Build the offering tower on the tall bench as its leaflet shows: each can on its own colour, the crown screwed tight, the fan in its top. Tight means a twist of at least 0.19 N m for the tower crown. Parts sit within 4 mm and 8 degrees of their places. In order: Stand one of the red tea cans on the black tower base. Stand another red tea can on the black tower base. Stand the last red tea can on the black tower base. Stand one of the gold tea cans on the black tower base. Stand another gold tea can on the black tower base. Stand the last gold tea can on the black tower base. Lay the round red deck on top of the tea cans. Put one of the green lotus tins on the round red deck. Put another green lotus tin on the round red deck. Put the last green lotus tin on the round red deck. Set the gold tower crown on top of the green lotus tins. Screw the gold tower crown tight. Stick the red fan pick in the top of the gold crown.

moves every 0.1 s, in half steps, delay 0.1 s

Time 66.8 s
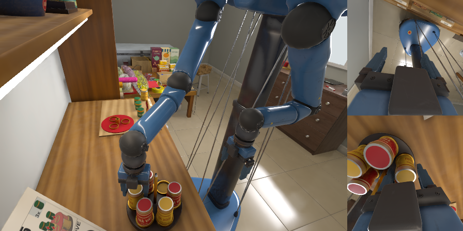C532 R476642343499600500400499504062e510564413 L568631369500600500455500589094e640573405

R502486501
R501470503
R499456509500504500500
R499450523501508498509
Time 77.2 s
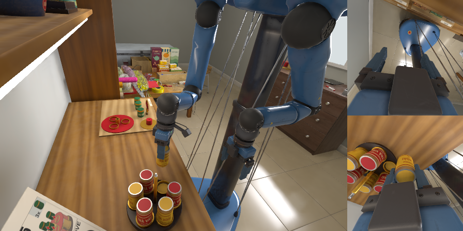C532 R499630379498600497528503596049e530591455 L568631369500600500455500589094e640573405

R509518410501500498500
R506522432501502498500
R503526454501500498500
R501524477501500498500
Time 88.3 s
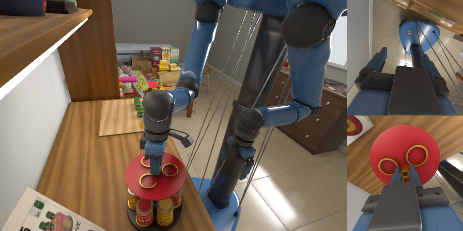C532 R493610345500600500511500599025e519571418 L568631369500600500455500589094e640573405

R499508502
R501512503
R500516500
R500518500
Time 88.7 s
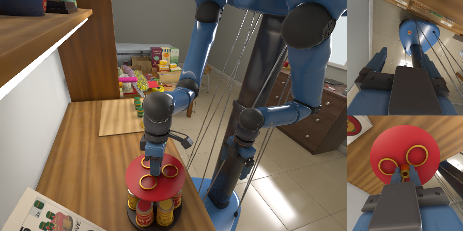C532 R493612345500600500511500599025e519572418 L568631369500600500455500589094e640573405

R500520500
R500526500
R500532500
R500536500501502503500
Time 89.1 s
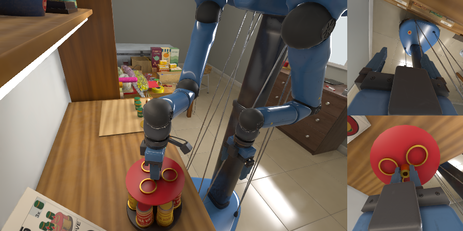C532 R493617345500600500511500599025e519573419 L568631369500600500455500589094e640573405

R500536500
R500536500500500500500
R500532500
R500524500
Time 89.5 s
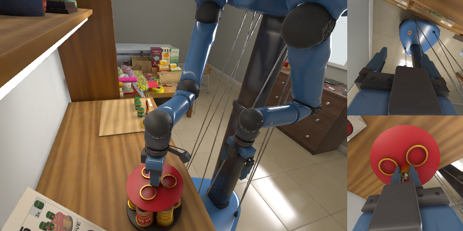C532 R493625345499600500512500599025e520573420 L568631369500600500455500589094e640573405

R500518500500500500514
R500510500500500500513
R500502500
hold
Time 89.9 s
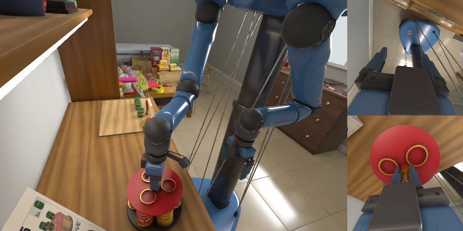C532 R493630345499600500512500599030e520573420 L568631369500600500455500589094e640573405

hold
hold
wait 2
R500488500
R498474503497500501524
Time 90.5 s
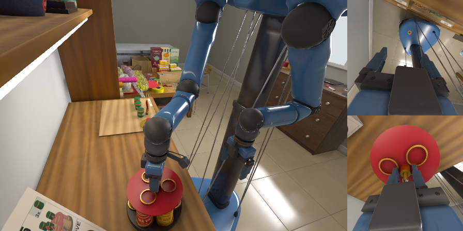C532 R493630345499600500512500599038e520574420 L568631369500600500455500589094e640573405

R485468512493500503500
R468470524491498503500
R448478543490498505500
R435486560488500507500
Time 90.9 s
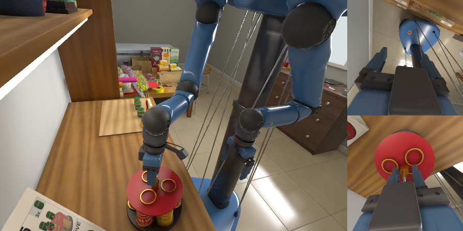C532 R490624347498600496511504599038e519576424 L569631369500600500455500589094e640573405

R432492575487500508500
R438496584487500508500
R448498590489500510500
R457498596492500512500
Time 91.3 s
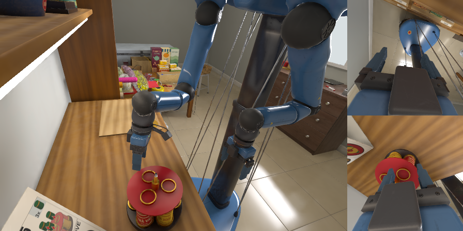C532 R476621363492599486510515598062e518584438 L568631369500600500455500589094e640573405

R466498600495500511500
R474500602495500511500
R478502603498500511500
R482502605499500509500
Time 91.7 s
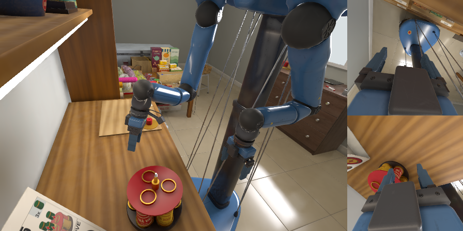C532 R468621385484597480509521597062e524591456 L568631369500600500455500589094e640573405

R484500604501500510500
R488502607503500509500
R490502606505500508500
R492502607506502506500
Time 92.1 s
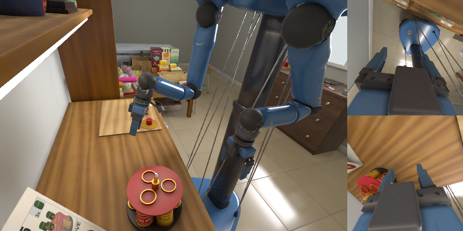C532 R464621408477595480507522597062e533594470 L568631369500600500455500589094e640573405

R491502609508502505500
R491504609511500505500
R491506609513500502500
R491506609513502499500
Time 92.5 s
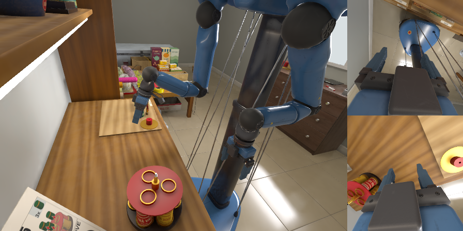C532 R463621432473595484506518598062e544594477 L569631369500600500455500589094e640573405

R488504609514502497500
R488506609515502495500
R487508608514500493500
R486508610512500489500
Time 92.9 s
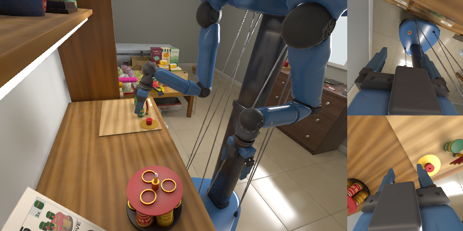C532 R460622456475597493507509599062e548594477 L569631369500600500455500589094e640573405

R484510609510502488500
R485512607509500487500
R485514600507500486500
R488514592505500484500
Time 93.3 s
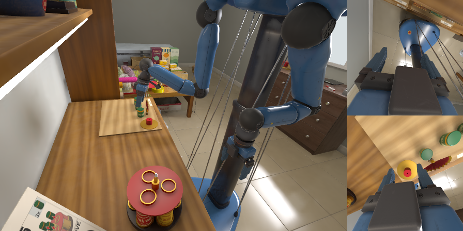C532 R458624480484599500507502600062e542594474 L568631369500600500455500589094e640573405

R492518571501500484500
R495520552499500483500
R498520529500500486500
R498516513499500490500
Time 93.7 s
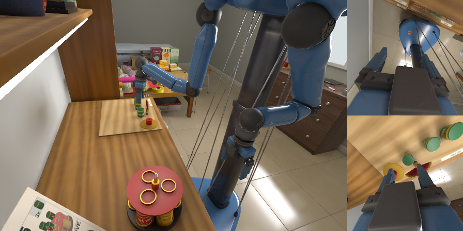C532 R456628496495600500507500600062e532594476 L568631369500600500455500589094e640573405

R499510504
hold
hold
hold
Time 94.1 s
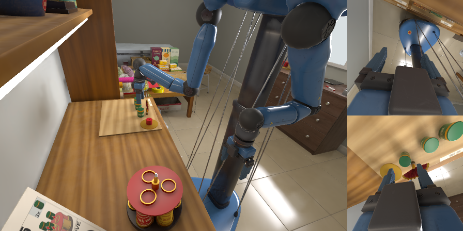C532 R456631498500600500507500600062e530594477 L568631369500600500455500589094e640573405

R501514498
R501534498
R501554498
R500564500
